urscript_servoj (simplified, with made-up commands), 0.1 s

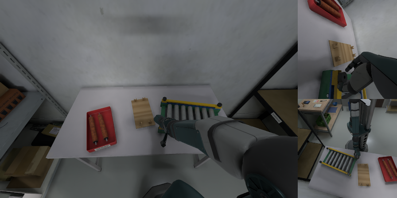R joints -63 19 130 -12 -33, 288 435 102, 37 0 -93, 2 100 1, 24, tips 15 20 124, 16 74 125, 6 44 74. Torso joints 543. Base. Head 48 49. Camera -8 231 742, 44 49 -75, 74 -67 0
servoj([-1.1002, 0.3320, 2.2702, -0.2055, -0.5832])
rq_move(192)
set_thumb([0.015, 0.020, 0.124])
set_index([0.016, 0.074, 0.125])
set_middle([0.006, 0.044, 0.074])
set_torso([0.543])
set_base([0.000, 0.000, 0.0000])
set_head([0.8361, 0.8535])

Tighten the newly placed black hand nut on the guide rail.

servoj([-1.1122, 0.3307, 2.3085, -0.2889, -0.7154])
rq_move(182)
set_thumb([0.014, 0.017, 0.124])
set_index([0.015, 0.076, 0.125])
set_base([0.000, 0.000, -0.0002])
